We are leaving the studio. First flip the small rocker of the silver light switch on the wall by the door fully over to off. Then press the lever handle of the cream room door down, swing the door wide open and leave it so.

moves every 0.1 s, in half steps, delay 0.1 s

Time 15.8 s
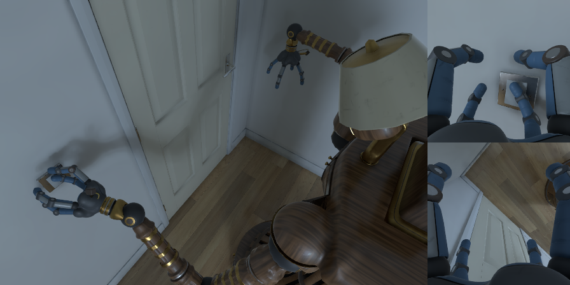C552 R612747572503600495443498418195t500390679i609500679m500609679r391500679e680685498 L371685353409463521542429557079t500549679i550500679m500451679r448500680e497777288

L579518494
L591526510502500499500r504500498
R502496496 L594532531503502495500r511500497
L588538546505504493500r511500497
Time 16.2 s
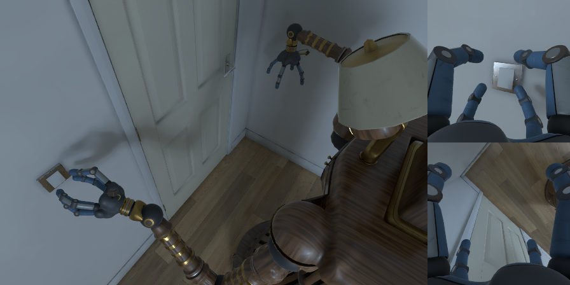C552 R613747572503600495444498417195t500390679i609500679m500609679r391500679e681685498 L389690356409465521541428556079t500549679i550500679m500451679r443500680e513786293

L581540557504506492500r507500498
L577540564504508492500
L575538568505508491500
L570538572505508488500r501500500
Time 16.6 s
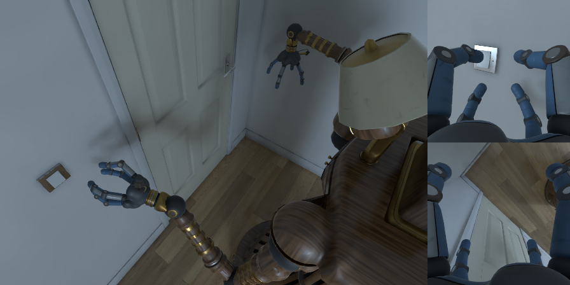C552 R612747572503600495444498417195t500390679i609500679m500609679r391500679e681685498 L406699371408470525539424551079t500550679i550500679m500451679r450500679e528791303

L567538574505508488500
L564536574504508489500
L563536575504510489500
L561536577505510488500
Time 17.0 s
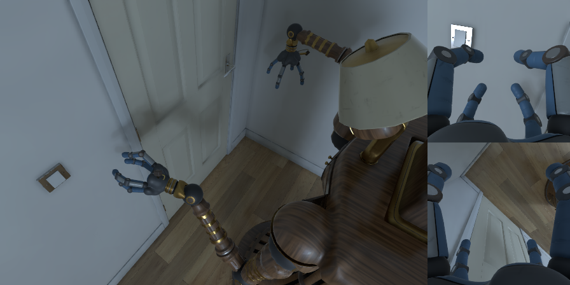C552 R613747572503600495444498417195t500390679i609500679m500609679r391500679e681685498 L420708388408477530535419546079t500550679i550500679m500451679r450500679e537793308

L563534578504510486500e502500509
L561532579504512486500e491498508
L558532579505512488500e485496510
L558532582505512488500e478496511
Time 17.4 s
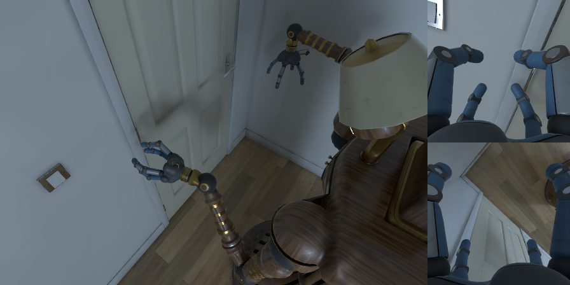C552 R613747572503600495444498417195t500390679i609500679m500609679r391500679e681685498 L433716407408485537531414540079t500550679i550500679m500451679r450500679e537792310

L557532580505512488500e470494514
L558530582505512488500e464492517
L558530582504512486500
L558528582504514486500
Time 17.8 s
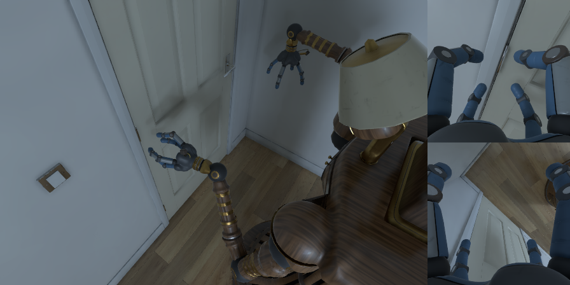C552 R613747572503600495444498417195t500390679i609500679m500609679r391500679e681685498 L446723426411492544525410534079t500550679i550500679m500451679r450500679e531791314

L556526583505514488500
L556526583504514489500e454482533
L556526583504514489500e454480536
L556524583504514489500e459480542
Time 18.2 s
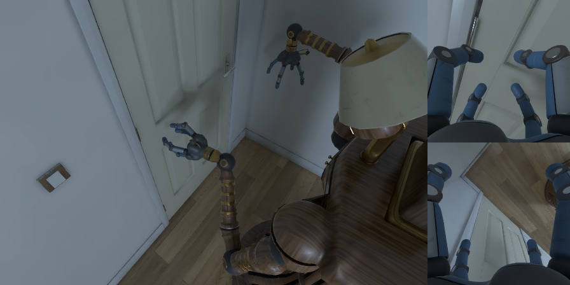C552 R613747572503600495444498417195t500390679i609500679m500609679r391500679e681685498 L458729445415497552521406529079t500550679i550500679m500451679r450500679e522788321

L558522585504514489500e463480546
L558520585504516489500e467478548
L558520585504516489500e470476548
L559520583504516492500e473474551
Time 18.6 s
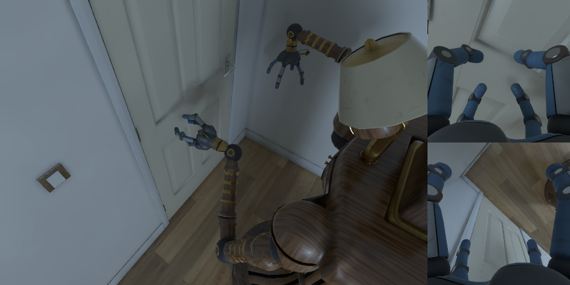C552 R613747572503600495444498417195t500390679i609500679m500609679r391500679e681685498 L470735465421502561516404524079t500550679i550500679m500451679r450500679e515783331

L559518583502516493500e477474553
L559516583502516493500e482472557
L559514583502516493500e485470557
L559510583501516494500e487470560
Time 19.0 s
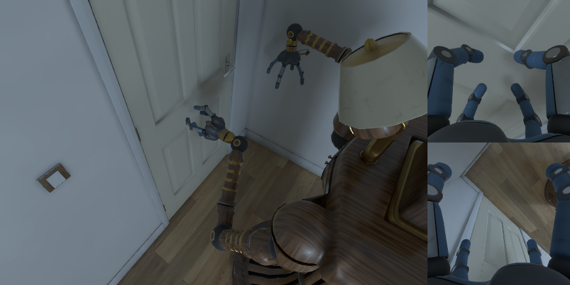C552 R613747572503600496444498417195t500390679i609500679m500609679r391500679e681685498 L483739485428504569513403520079t500550679i550500679m500451679r450500679e511777343

L560508585499518496500e490468560
L562506584499518498500e493464560
L561502582499518498500e494460562
L562498581496518501500e497458565
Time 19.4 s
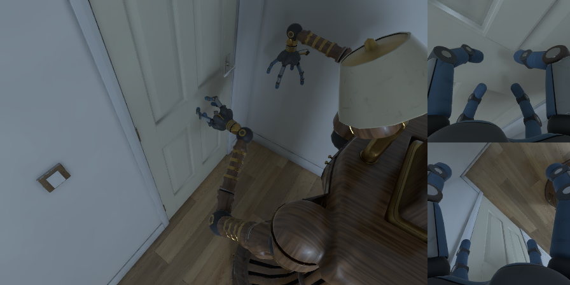C552 R613747572503600496444498417195t500390679i609500679m500609679r391500679e681685498 L497741505437506577514403519079t500550679i550500679m500451679r450500679e510770356

L565494581494518505500e501456567
L567488580492516506500e504450570
L568484579489516509500e508444572
L571476576485518513500e509438573
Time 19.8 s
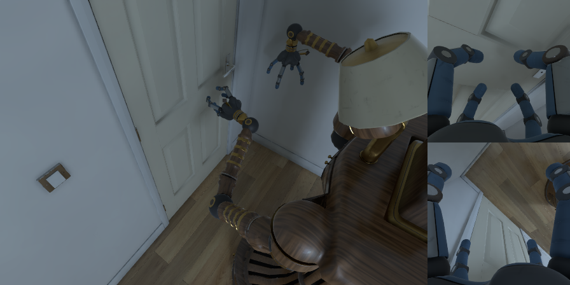C552 R613747572503600495444498417195t500390679i609500679m500609679r391500679e681685498 L511739524445508583521405523079t500550679i550500679m500451679r450500679e511759371

L572470570480516517500e512432573
L567462561475514521500e519430573
L564456551474512522500e538444565
L553456539474508522500e549460553
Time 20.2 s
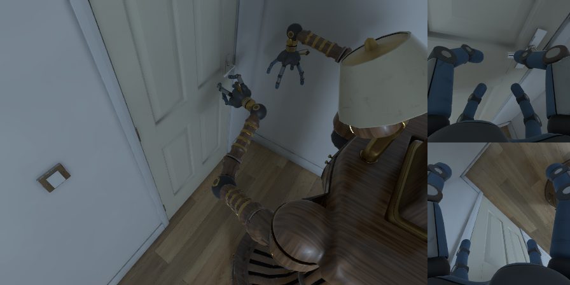C552 R613747572503600495444498417195t500390679i609500679m500609679r391500679e681684498 L526732539451515586536414536079t500550679i550500679m500450679r450500679e516746386

L542464525477506519500e547468544
L527472514483504514500e536476530
L515480506489502509500e527484519
L508490501
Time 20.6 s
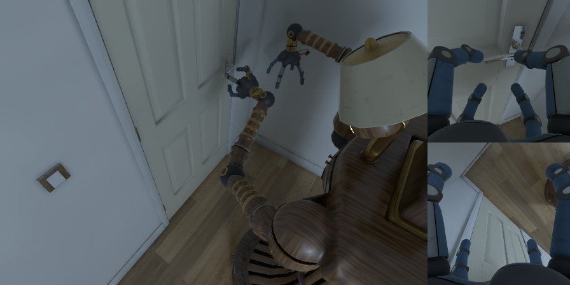C552 R613747572503600495444498417195t500390679i609500679m500609679r391500679e681684498 L533727543452522585546424546079t500550679i550500679m500450679r450500679e524741393

hold
hold
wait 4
L499496498
hold
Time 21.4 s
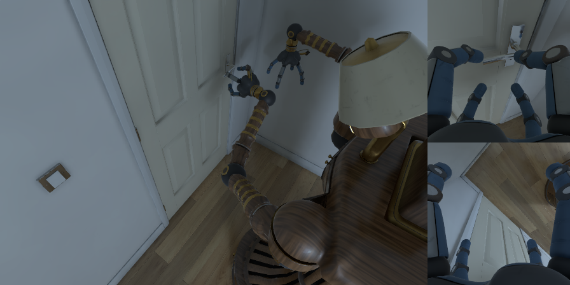C552 R613747572503600495444498417195t500390679i609500679m500609679r391500679e681684498 L533726543452522585547425546079t500550679i550500679m500450679r450500679e524741393

hold
hold
L494502508t500494500i495500500m500505500r505500500e514496507
L485506526t500488500i489500500m500511500r511500500e519490513
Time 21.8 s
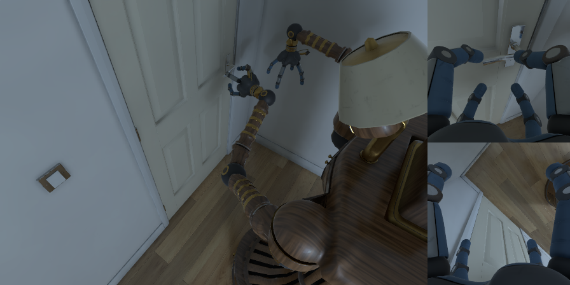C552 R613747572503600495444498417195t500390679i609500679m500609679r391500679e681684498 L532726544452522585547425546078t500548679i549500679m500451679r451500679e525741393

L478512542t500488500i489500500m500511500r511500500e519474523
L472516554t500487500i488500500m500512500r512500500e517460530
L468516558t500488500i488500500m500512500r512500500
L470512554t500487500i488500500m500512500r512500500
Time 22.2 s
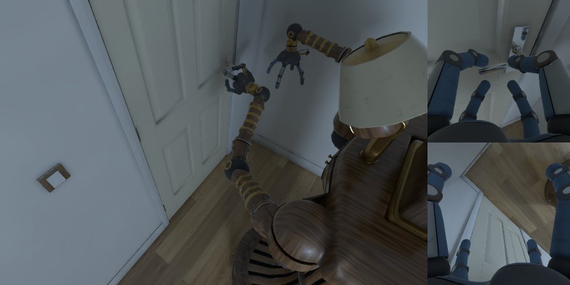C552 R613747572503600495444498417195t500390679i609500679m500609679r391500679e681685498 L526730556451522585547425547047t500532679i535500679m500465679r465500679e528734399

L476508540t500489500i488500500m500512500r512500500
L485504526t500497498i497500498m500503498r503500498
L492500509t500491493i486500491m500514491r514500491
L497500500t500477487i469500481m500531481r531500481
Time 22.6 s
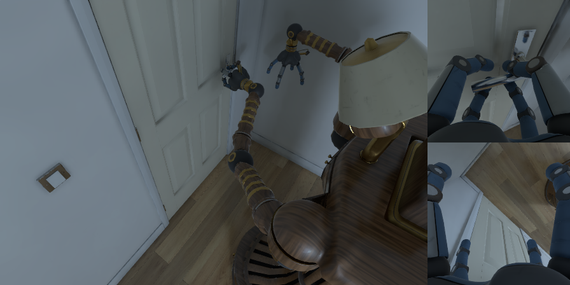C552 R613747572503600495444498417195t500390679i609500679m500609679r391500679e681684498 L522732563452522585547425546026t500522677i524500676m500476676r476500676e531728402

L500510497502500499500t500471483i461500474m500539474r539500474
L502522499505500496500i472500481m500528481r528500481
L504534502509502492500t500482488i479499486m500521486r521499486
R499498498 L505538503514502488500t500483489i481498487m500519487r519498487
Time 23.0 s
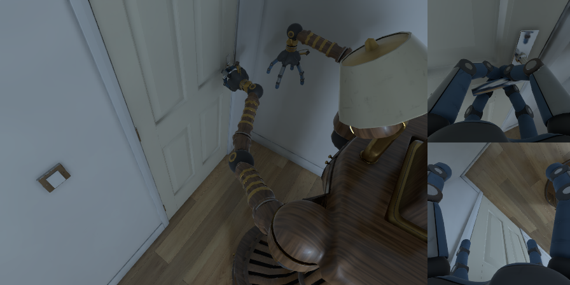C552 R613747572503600496444498417195t500390679i609500679m500609679r391500679e681684498 L522734564452520586544421543002t500513674i509502669m500491670r491502669e532729402

L508538506520500486500t500484490i483498488m500518488r517498488e518508500
L511538509524500482500t500485491i484498490m500516490r516498490e523504502
L513538510527500480500t500486492i486498491m500514491r514498491e528504503
L516536510529500478500t500488493i488498493m500512492r512498493e534498506
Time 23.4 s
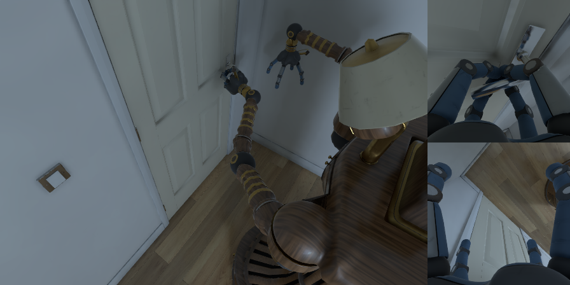C552 R612747572503600496444498417195t500390679i609500679m500609679r391500679e681685498 L522739567454511588532409528003t500514675i509502671m500491671r491502671e535731402

L519534510530500480500t500489494i490498494m500510494r510498494
L522532508529502481500t500494496i497499498m499503498r503499498
L525530505526502484500t500498500i505499503m499496503r495499503
R503498497 L530526501522502489500t500502502i512499506m499489506r489499506
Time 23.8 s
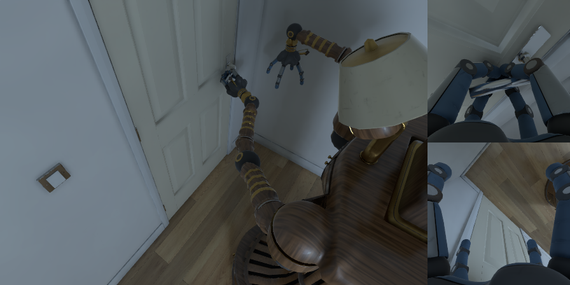C552 R612747572503600495444498417195t500390679i609500679m500609679r391500679e681685498 L524743570455500589515401507008t500516676i510502672m500489672r490502672e541729404

L538516486516504494500
R497498497 L540512469508506501500t500497499i502499502m500499500r499499500
L549510456505510506500t500491495i495497498m501509495r510499494
R499498498 L555508447503512510500e468566456
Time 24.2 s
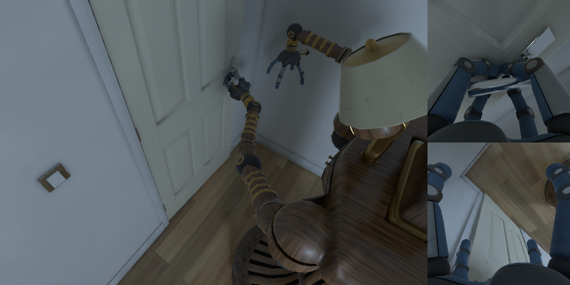C552 R612747572503600495444498417195t500390679i609500679m500609679r391500679e681685498 L531744565461495592512401499013t500518677i512503673m499485674r485501674e538739398

L555504438498512517500i495497498e465562451
L551500434491512523500t500491496i496498498r504499498e462558448
R500498497 L546496430487512529500i496499498m500505497r505499498e461552450
L540492430487512532500e459540454
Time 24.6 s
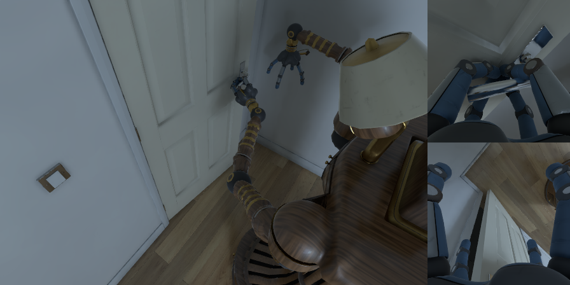C552 R613747572503600495444498417195t500390679i609500679m500609679r391500679e681685498 L542742552472498596525403505006t500514675i509501671m500489672r489501672e527752386

L541492424487514532500i498499499m500504498r504499498e457536452
L547492416492516528500t500496498i499499500m501503499r502499499e456536448
L554494408498520523500t500496499i501499501m501501500r501499500e463540440
R502496496 L556498404506522516500t500497499i503499502m501500500r500499500e472548432
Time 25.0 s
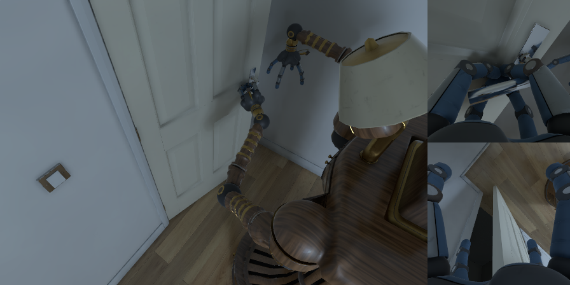C552 R613747572503600495444498417195t500390679i609500679m500609679r391500679e681684498 L554740535486503599542410509006t500514675i509501671m498489672r489501673e517760374

L551498402512522511500t500498500m502500501r500499501e479550429
R500498497 L549500402512522508500i504499503m502499501r499499501
L546500402512522508500t500498500i506499504m503498502r498499501
L544500400512524508500t500498499i507499504m503497502r498499501
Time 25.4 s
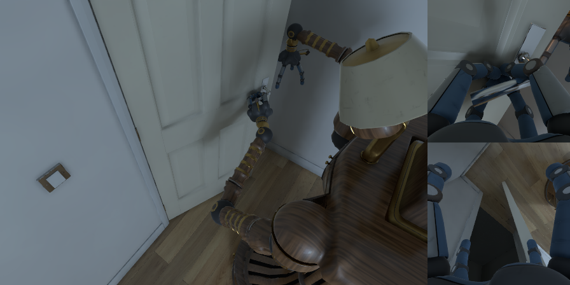C552 R613747572503600495444498417195t500390679i609500679m500609679r391500679e681684498 L566740515503499600546411498009t500517677i508500671m496488673r486501674e511769358

L540500399514524507500t500499499i509500505m504495503r497499501e476536418
L538500395514524507500t500498499i510500506m504494504r496499502e469526419
L535498395514524507500t500497499i511500506e447504430
R500498497 L532498395514526507500t500494497i509499505m505496503r500499500e422480440
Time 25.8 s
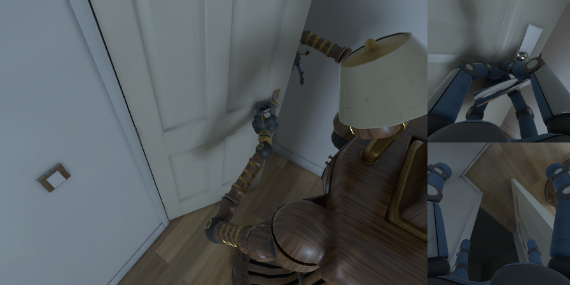C552 R613747572503600495444498417195t500390679i609500679m500609679r391500679e681685498 L575739493519494598547413486015t500521679i509500671m495487673r482501676e502773342

L528500396512526505500t500493497e411462449
L525502399511526507500t500493497i508500505e412454454
L520504402511524507500e431464448
L517504405512524505500e455484436
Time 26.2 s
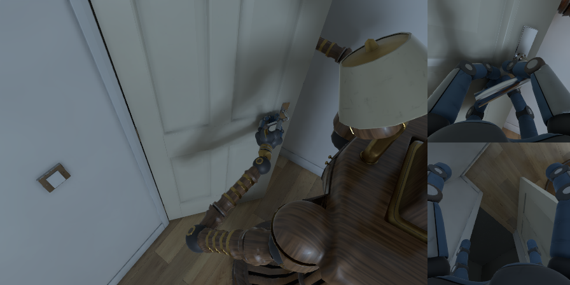C552 R612747572503600495444498417195t500390679i609500679m500609679r391500679e681685498 L580739471536491593546415474016t500522680i509500671m494487673r483501676e483763332

L515502409512524505500m506495503r500499500e474498425
L511502413512522505500t500494497i509500506e483506420
L509502417514522504500t500495497i510500506m506494504r499499501
L507502421514520504500
